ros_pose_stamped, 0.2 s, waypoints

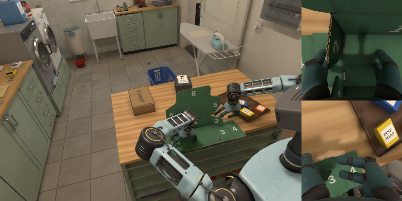R 507 -253 942, 8 -23 -97, -45 -87 17, 55, tips 19 -91 116, 19 -20 103, -19 -20 105, -19 -86 120. L 512 77 909, 26 -5 -96, -18 -98 0, 112, tips 18 66 131, 19 -66 131, -19 -67 131, -19 67 131. Base. Camera -93 470 1756, 74 -27 -62, -40 -91 -8
right_pose: {position: {x: 0.5074, y: -0.2529, z: 0.9421}, orientation: {x: 0.966, y: -0.228, z: 0.067, w: 0.103}}
right_gripper: {position: 0.0551}
right_thumb: {thumb_x: 0.0190, thumb_y: -0.0914, thumb_z: 0.1156}
right_index: {index_x: 0.0186, index_y: -0.0201, index_z: 0.1034}
right_middle: {middle_x: -0.0186, middle_y: -0.0196, middle_z: 0.1053}
right_ring: {ring_x: -0.0186, ring_y: -0.0864, ring_z: 0.1197}
left_pose: {position: {x: 0.5124, y: 0.0767, z: 0.9093}, orientation: {x: 0.987, y: -0.088, z: 0.134, w: 0.012}}
left_gripper: {position: 0.1117}
left_thumb: {thumb_x: 0.0183, thumb_y: 0.0663, thumb_z: 0.1307}
left_index: {index_x: 0.0186, index_y: -0.0660, index_z: 0.1311}
left_middle: {middle_x: -0.0186, middle_y: -0.0666, middle_z: 0.1307}
left_ring: {ring_x: -0.0186, ring_y: 0.0669, ring_z: 0.1310}
base: {forward: 0.0000, left: 0.0000, turn_left: 0.000}

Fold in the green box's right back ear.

right_pose: {position: {x: 0.4762, y: -0.2206, z: 0.9355}, orientation: {x: 0.963, y: -0.243, z: 0.061, w: 0.101}}
right_gripper: {position: 0.0554}
right_thumb: {thumb_x: 0.0190, thumb_y: -0.0908, thumb_z: 0.1161}
right_index: {index_x: 0.0186, index_y: -0.0211, index_z: 0.0984}
right_middle: {middle_x: -0.0186, middle_y: -0.0206, middle_z: 0.1003}
right_ring: {ring_x: -0.0186, ring_y: -0.0874, ring_z: 0.1197}
left_pose: {position: {x: 0.5125, y: 0.0773, z: 0.9002}, orientation: {x: 0.987, y: -0.089, z: 0.137, w: 0.002}}
left_thumb: {thumb_x: 0.0183, thumb_y: 0.0661, thumb_z: 0.1308}
left_index: {index_x: 0.0186, index_y: -0.0664, index_z: 0.1310}
left_middle: {middle_x: -0.0186, middle_y: -0.0567, middle_z: 0.1339}
left_ring: {ring_x: -0.0186, ring_y: 0.0568, ring_z: 0.1347}
base: {forward: -0.0010, left: -0.0003, turn_left: 0.000}
